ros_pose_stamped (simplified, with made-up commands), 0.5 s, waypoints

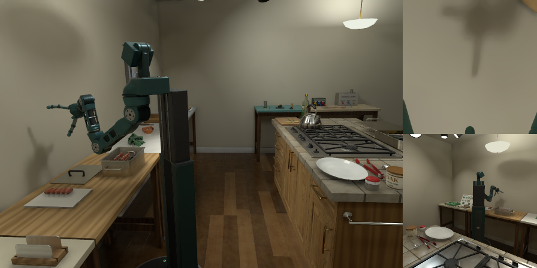R 398 -462 395, 73 -45 -52, 56 83 7, 148, tips 0 -107 139, 99 57 134, -93 54 139. Base. Camera 484 1332 685, -49 -84 -24, -86 51 -3
pose: {position: {x: 0.3985, y: -0.4622, z: 0.3947}, orientation: {x: 0.270, y: 0.828, z: -0.116, w: 0.478}}
gripper: {position: 0.1478}
thumb: {thumb_x: 0.0000, thumb_y: -0.1073, thumb_z: 0.1387}
index: {index_x: 0.0993, index_y: 0.0573, index_z: 0.1339}
middle: {middle_x: -0.0932, middle_y: 0.0538, middle_z: 0.1391}
base: {forward: 0.0000, left: 0.0000, turn_left: 0.000}

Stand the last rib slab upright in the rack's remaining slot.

pose: {position: {x: 0.4584, y: -0.4752, z: 0.4100}, orientation: {x: 0.456, y: 0.638, z: -0.041, w: 0.619}}
thumb: {thumb_x: 0.0000, thumb_y: -0.1070, thumb_z: 0.1391}
index: {index_x: 0.0991, index_y: 0.0566, index_z: 0.1342}
middle: {middle_x: -0.0931, middle_y: 0.0539, middle_z: 0.1388}
base: {forward: -0.0002, left: 0.0000, turn_left: -0.001}
